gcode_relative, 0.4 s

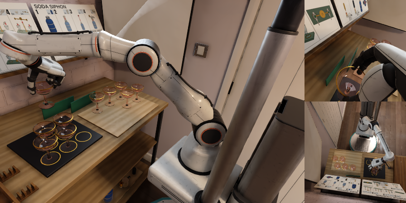R 749 295 268, 34 7 -94, 23 -97 0, 77, tips 21 14 177, 34 113 178, 8 110 178, -14 60 80, -31 59 72. Base. Camera -103 612 699, 51 -70 -50, -77 -63 11

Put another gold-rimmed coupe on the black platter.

G91 G1 X4.4 Y27.4 Z-83.5 A0.4 B0.1 C0.7 S62.5
